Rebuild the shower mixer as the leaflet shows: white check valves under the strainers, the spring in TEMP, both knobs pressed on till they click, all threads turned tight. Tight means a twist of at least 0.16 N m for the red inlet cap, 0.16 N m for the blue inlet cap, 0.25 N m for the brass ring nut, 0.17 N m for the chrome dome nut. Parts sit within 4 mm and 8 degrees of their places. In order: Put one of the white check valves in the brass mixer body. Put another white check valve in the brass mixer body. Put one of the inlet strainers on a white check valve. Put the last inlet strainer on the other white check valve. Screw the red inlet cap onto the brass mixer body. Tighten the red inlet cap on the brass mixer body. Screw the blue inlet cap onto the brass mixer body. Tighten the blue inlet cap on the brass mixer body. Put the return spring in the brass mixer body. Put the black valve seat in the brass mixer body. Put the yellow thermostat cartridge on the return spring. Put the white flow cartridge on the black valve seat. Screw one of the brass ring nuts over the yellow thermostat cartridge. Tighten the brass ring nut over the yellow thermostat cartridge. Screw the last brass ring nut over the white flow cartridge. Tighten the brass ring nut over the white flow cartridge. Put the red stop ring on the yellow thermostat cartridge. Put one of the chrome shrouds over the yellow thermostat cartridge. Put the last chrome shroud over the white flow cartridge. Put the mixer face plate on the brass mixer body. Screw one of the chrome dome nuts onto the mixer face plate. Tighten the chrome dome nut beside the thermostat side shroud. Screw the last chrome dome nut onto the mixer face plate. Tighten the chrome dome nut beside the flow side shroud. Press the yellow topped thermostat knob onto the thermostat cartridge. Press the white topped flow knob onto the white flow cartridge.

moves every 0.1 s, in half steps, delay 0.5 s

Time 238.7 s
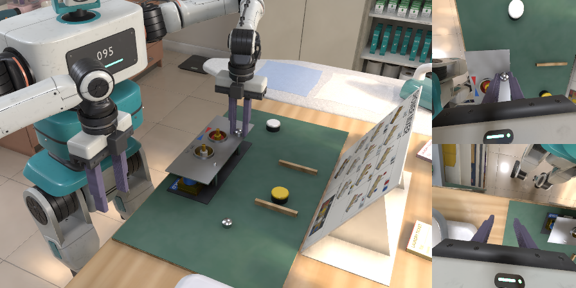C535 R450651414500600500544500590056e385597379 L518670504500600500584500446024e526598578

L499500499500616500500e500500500
L499500499500616500500
L499500499500616500500
L500500500500616500500e500500500
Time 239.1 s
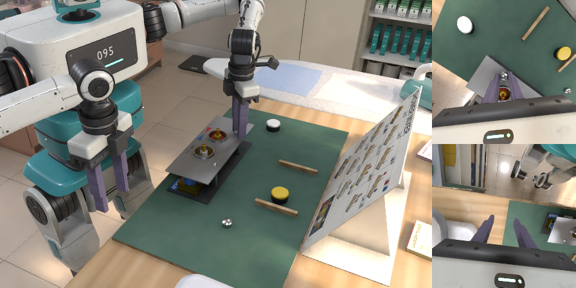C535 R450651414500600500544500590056e385597379 L518670503500600500513500401024e526598578

L500500500500616500500
L500500500500606500500
L500500500500566500500
hold
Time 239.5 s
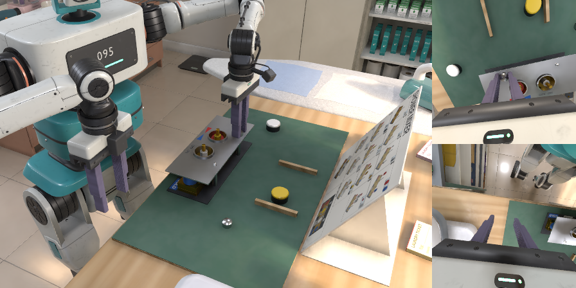C535 R450651414500600500544500590056e385597379 L518670503500600500432500427024e526599578

hold
L500500500500500500500
L500500500500500500510
L500500500500500500507
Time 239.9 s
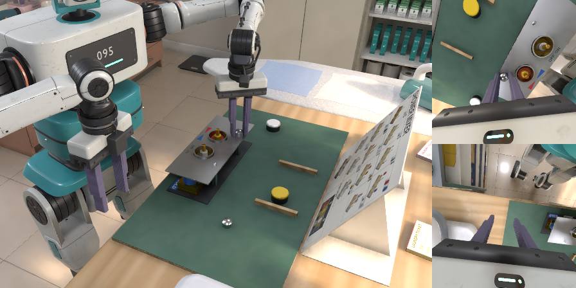C535 R450651414500600500544500590056e385597379 L518670503500600500400500490024e526599578

hold
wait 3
L500500500500492500500
L500500500500452500500e500496500
L500500500500410500500
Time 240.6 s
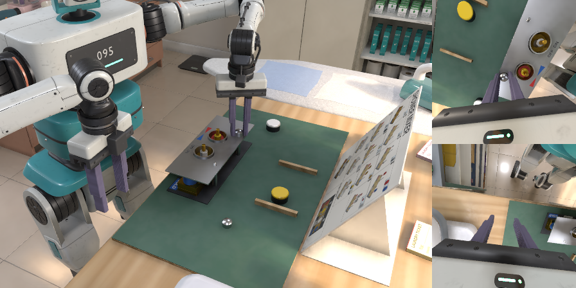C535 R450651414500600500544500590056e385597379 L518670503500600500400500492034e526599578

L500500500500390500500e500496497
L500500500500386500500
L500500500500384500500e499492501
L499500501500384500500
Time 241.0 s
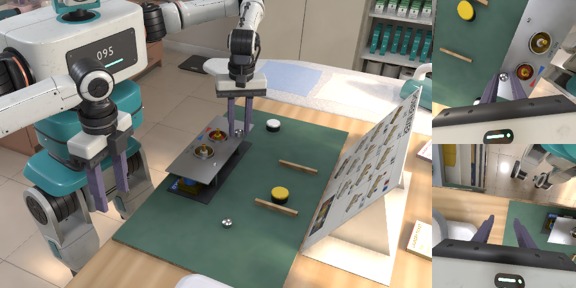C535 R450651414500600500544500590056e385597379 L518670503500600500401500484031e526599578

L500498500500386500500
L500500500500386500500
L500500500500386500500e500496500
L500500500500386500500
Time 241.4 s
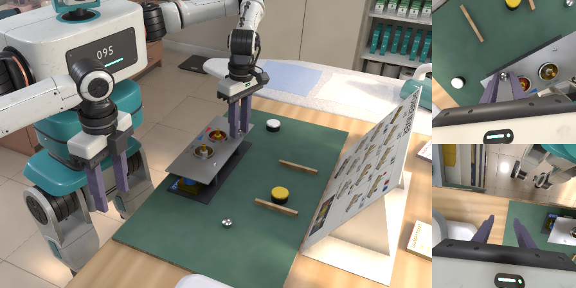C535 R450651414500600500544500590056e385597379 L518670503500600500444500417031e526598578

L500500500500384500500e499490499
L500502500500384500500
L500498500500386500500
L500500500501386501500
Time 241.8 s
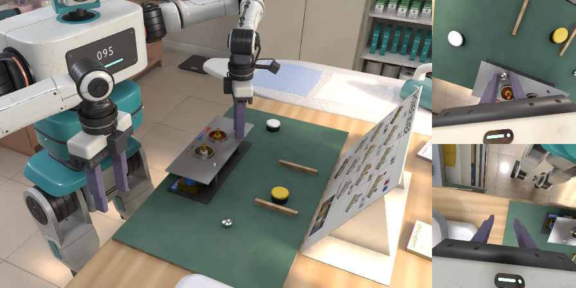C535 R450651414500600500544500590056e385597379 L518670503500600500528500404031e526598578

L500500500500386500500e500494500
L500500500500386500500
L500500500500386500500
L500500500500384500500e500498500
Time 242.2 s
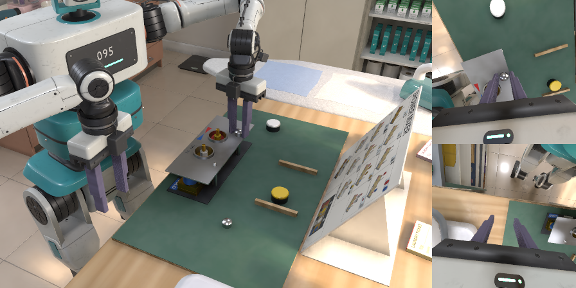C535 R450651414500600500544500590056e385597379 L518670503500600500592500460031e526597578

L500500500500384500500
L500500500499386501500e497492503
L500500500499386501500
L500498500500386500500
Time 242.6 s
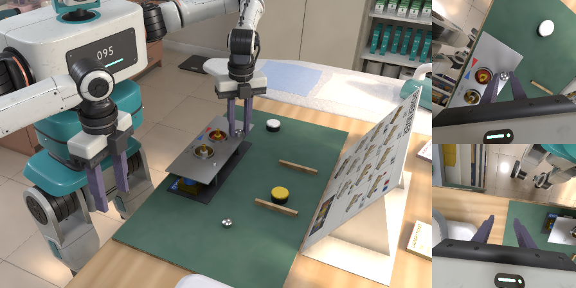C535 R450651414500600500544500590056e385597379 L518670503500600500590500544031e526596578

L500500500500386500500
L500500500500394500500e499492499
L500500500500434500500
L500498500500476500500
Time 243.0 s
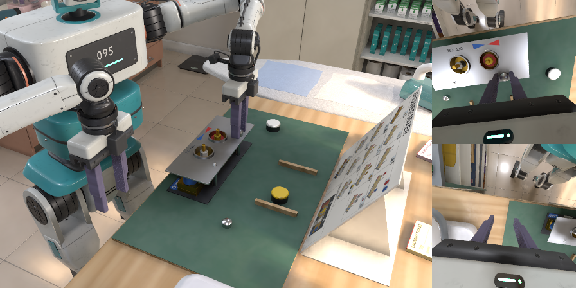C535 R450651414500600500544500590056e385597379 L518670503500600500523500597031e526595578

L500500500
hold
hold
hold
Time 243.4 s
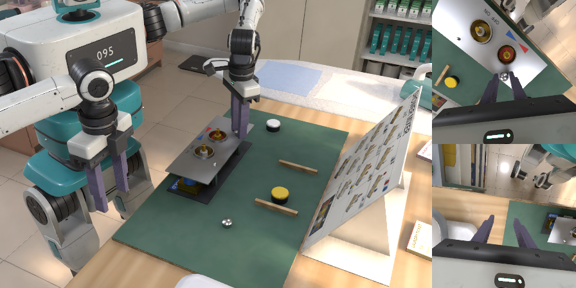C535 R450651414500600500544500590056e385597379 L518669503500600500447500585031e525594578

L500500500500500500469
hold
hold
hold
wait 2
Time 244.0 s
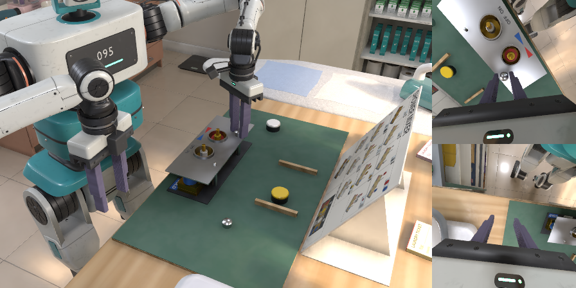C535 R450651414500600500544500590056e385597379 L518669503500600500443500582031e525594578

L500500500500526500500
L500500500500574500500
L500500500500604500500
L500500500500612500500e500500500
L500500500500614500500
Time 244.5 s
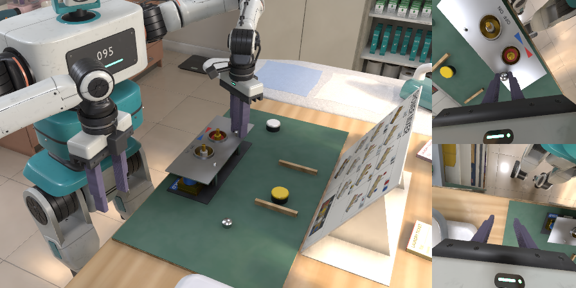C535 R450651414500600500544500590056e385597379 L518669503500600500443500582024e525594578

L500500500500616500500
L500500500500616500500
L500500500500616500500e500500500
L500500500500614500500
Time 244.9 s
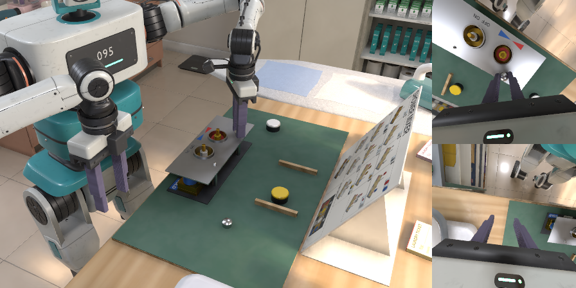C535 R450651414500600500544500590056e385597379 L518669503500600500497500600024e526595578

L500500500500614500500
L500500500500616500500e500502500
L500500500500616500500
L500500500500614500500
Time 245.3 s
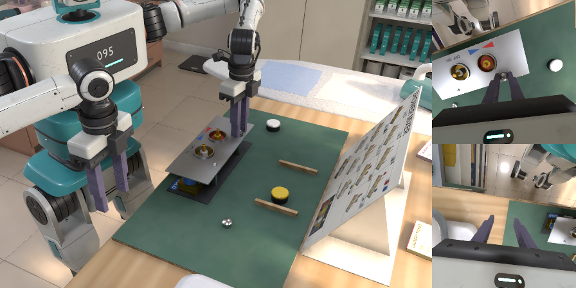C535 R450651414500600500544500590056e385597379 L518669503500600500575500566024e526596578

L500500500500614500500e500502500
L500500500500616500500
L500500500500616500500
L500500500500614500500e500498500
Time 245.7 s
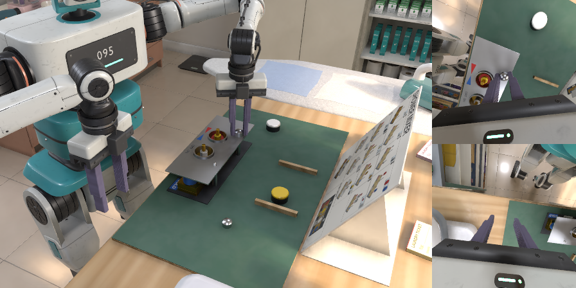C535 R450651414500600500544500590056e385597379 L518670503500600500599500485024e526597578

L500500500500614500500
L500500500500614500500
L500500500500616500500
L500500500500616500500e500500500
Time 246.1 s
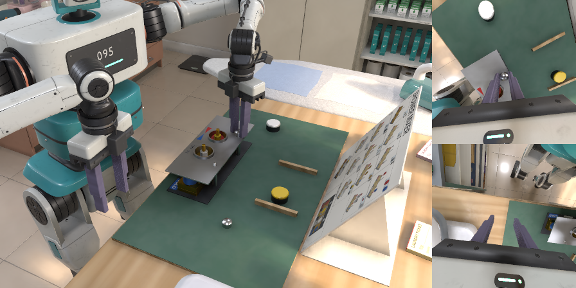C535 R450651414500600500544500590056e385597379 L518670503500600500552500414024e526598578

L500500500500614500500
L500500500500614500500
L500500500500616500500
L500500500500590500500e500498497
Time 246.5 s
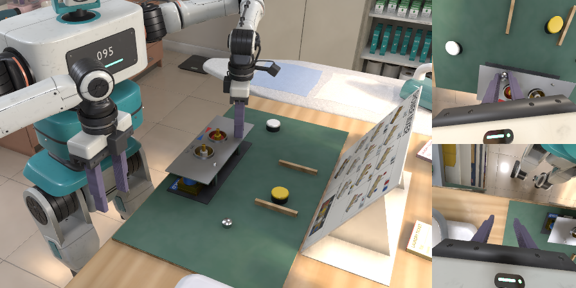C535 R450651414500600500544500590056e385597379 L518670503500600500468500405024e526599578

L500500500500542500500
L500500500500510500500
hold
hold
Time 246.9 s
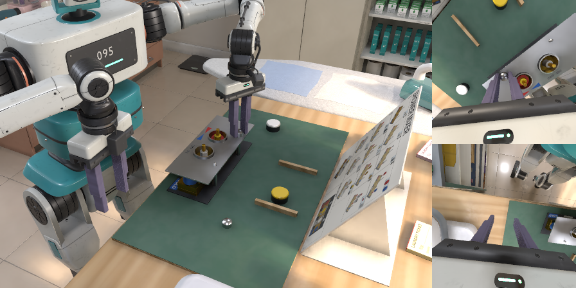C535 R450651414500600500544500590056e385597379 L518670503500600500407500464024e526600578

L500500500500500500510
L500500500500500500507
hold
hold
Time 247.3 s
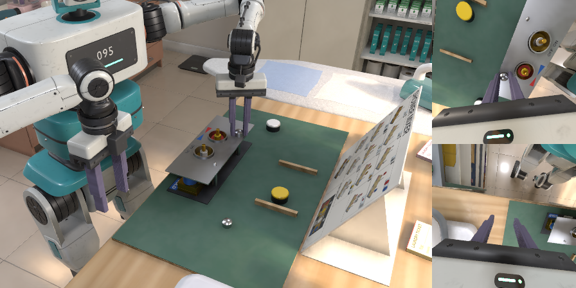C535 R450651414500600500544500590056e385597379 L518670503500600500400500493024e526599578

L500500500500474500500
L500500500500428500500
L500500500500396500500
L500500500500386500500e499492501
L500500500500384500500
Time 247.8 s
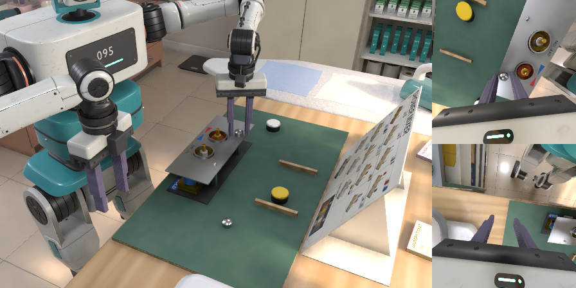C535 R450651414500600500544500590056e385597379 L518670503500600500400500493032e526599578

L500500500500386500500
L500500500500386500500
L500500500500386500500e500496500
L500500500500386500500
